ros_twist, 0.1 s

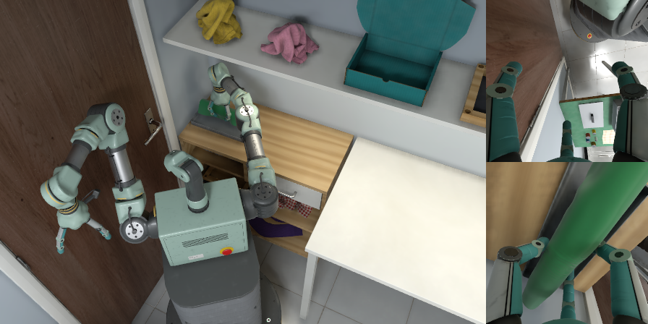R 680 -171 70, 0 0 -100, -77 63 0, 57, tips 0 -39 148, 28 22 147, -28 21 147. L 16 371 344, 3 6 -100, -37 -93 -7, 142, tips 0 82 147, 71 -41 147, -71 -41 147. Base. Camera -791 -39 1579, 61 -9 -79, -20 -98 -5

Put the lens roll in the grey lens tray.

right_twist: {linear: {x: 0.000, y: 0.000, z: 0.000}, angular: {x: 0.00, y: 0.00, z: 0.00}}
right_gripper: {position: 0.042}
right_thumb: {thumb_x: 0.000, thumb_y: 0.000, thumb_z: 0.000}
right_index: {index_x: 0.000, index_y: 0.000, index_z: 0.000}
right_middle: {middle_x: 0.000, middle_y: 0.000, middle_z: 0.000}
left_twist: {linear: {x: 0.000, y: 0.000, z: 0.000}, angular: {x: 0.00, y: 0.00, z: 0.00}}
left_gripper: {position: 0.142}
left_thumb: {thumb_x: 0.000, thumb_y: 0.000, thumb_z: 0.000}
left_index: {index_x: 0.000, index_y: 0.000, index_z: 0.000}
left_middle: {middle_x: 0.000, middle_y: 0.000, middle_z: 0.000}
cmd_vel: {linear: {x: 0.000, y: 0.000}, angular: {z: 0.00}}
